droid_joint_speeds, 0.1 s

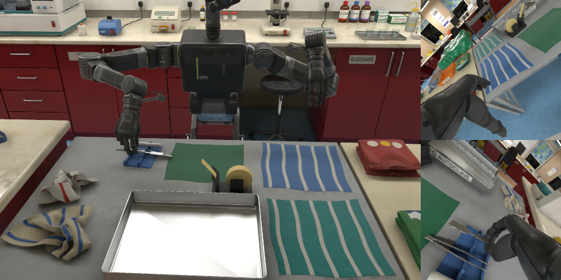R joints 105 55 -93 106 -121 71 -116, 579 -257 852, 0 0 -100, 99 -13 0, 7, tips 15 35 124, 24 57 125, 7 58 125, -9 41 57, -21 40 52. L joints 6 64 54 139 84 -110 28, 315 393 953, 0 0 -100, -100 0 0, 96, tips 15 12 123, 21 -106 124, 4 -106 125, -13 -107 122, -28 -104 102. Torso joints 169. Base. Camera 1634 68 1520, -86 -4 -51, -5 100 0

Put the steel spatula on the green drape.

[0.01, -0.10, 0.02, 0.07, -0.01, 0.09, 0.09, 1.00, 0.000, 0.000, 0.000, 0.000, 0.000, 0.000, 0.000, 0.000, 0.000, -0.009, 0.007, -0.007, 0.000, 0.000, 0.000, 0.00, 0.00, 0.00, 0.00, 0.00, 0.00, 0.00, 0.00, 0.000, 0.000, 0.000, 0.000, 0.000, 0.000, 0.000, 0.000, 0.000, 0.000, 0.000, 0.000, 0.000, 0.000, 0.000, 0.000, 0.000, 0.000, 0.00]
